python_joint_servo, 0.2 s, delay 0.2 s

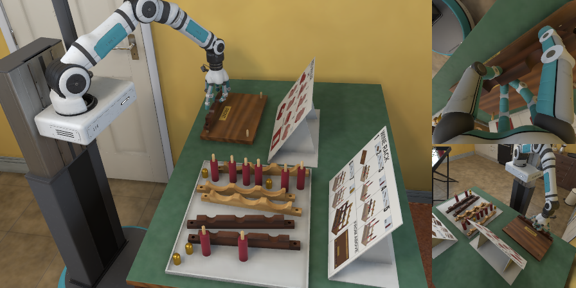R joints -64 58 75 -3 48 59, 348 567 83, 2 -4 -100, 99 13 2, 19, tips 0 -19 146, 89 -29 145, 9 14 145, -9 14 145, -89 -29 145. Torso joints 819. Base. Camera 1023 -928 1043, -34 73 -60, 92 38 -7
arm.servo_j([-1.115, 1.017, 1.318, -0.052, 0.832, 1.025])
arm.gripper.move(0.019)
arm.move_thumb(0.000, -0.019, 0.146)
arm.move_index(0.089, -0.029, 0.145)
arm.move_middle(0.009, 0.014, 0.145)
arm.move_ring(-0.009, 0.014, 0.145)
arm.move_little(-0.089, -0.029, 0.145)
torso.move(0.819)
base.move(0.000, 0.000, 0.000)

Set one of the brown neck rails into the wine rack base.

arm.servo_j([-1.115, 1.049, 1.306, -0.054, 0.814, 1.027])
arm.gripper.move(0.020)
arm.move_thumb(0.000, 0.016, 0.118)
arm.move_middle(0.015, -0.013, 0.132)
arm.move_ring(-0.013, -0.014, 0.131)
